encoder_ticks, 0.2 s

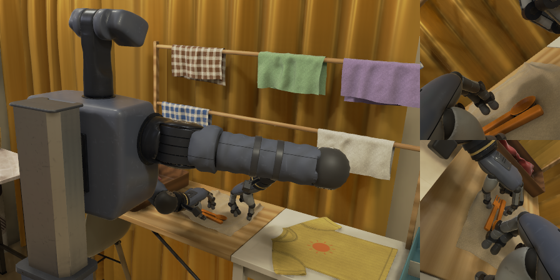R joints 77 77 -100 119 96 -38 -45, 422 -251 82, 14 -4 -99, 25 97 0, 31, tips 15 24 124, 24 70 125, 6 70 125, -10 40 66, -21 39 59. L joints 62 5 -115 100 -16 -91 110, 479 -94 30, 58 -10 -81, -80 15 -59, 33, tips 15 -21 125, 24 -68 126, 7 -69 125, -10 -40 66, -21 -39 60. Torso joints 703. Base. Camera -715 -689 680, 86 43 -28, 46 -89 4
2927,2920,907,3402,3138,1621,1533,31,15,24,124,24,70,125,6,70,125,-10,40,66,-21,39,59,2748,2109,738,3187,1862,1014,3299,33,15,-21,125,24,-68,126,7,-69,125,-10,-40,66,-21,-39,60,703,0,0,2048

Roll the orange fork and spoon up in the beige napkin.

2927,2920,908,3403,3138,1621,1533,31,15,24,124,24,70,125,6,70,125,-10,40,66,-21,39,59,2763,2123,750,3226,1880,1012,3278,34,14,-21,125,24,-69,126,7,-70,125,-10,-41,65,-21,-39,60,703,0,0,2048
